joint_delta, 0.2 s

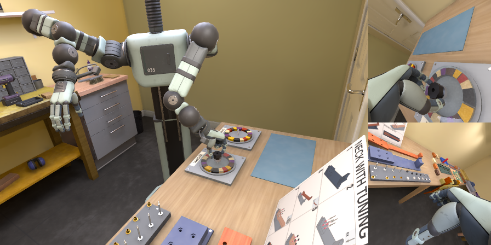R joints 140 46 49 115 57 5 -25, 518 -234 272, 0 0 -100, 100 0 0, 81, tips 13 -10 103, 18 89 104, 3 90 105, -11 90 102. L joints 107 -3 31 88 69 -33 102, 433 203 53, 0 0 -100, 47 -88 0, 23, tips 13 -15 104, 13 -64 105, 5 -37 62, -8 -34 55. Torso joints 824. Base. Camera 1124 117 526, -90 -3 -43, 1 100 -9

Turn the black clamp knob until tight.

L503504500508495509496496t500496500i500504500m500500501r500499500 B500500500
